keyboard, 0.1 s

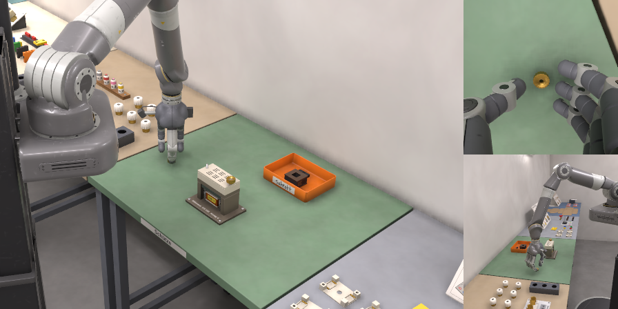R -144 1078 1781, -1 100 -1, -12 1 99, 39, tips 0 -32 176, 30 30 178, 0 30 178, -30 30 178. Base. Camera 1123, 2 52 85, 100 -4 0

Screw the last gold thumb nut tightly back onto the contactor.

> f6 x12 thumb 0 6 0 index 0 -6 0 middle 0 -6 0 ring 0 -6 0
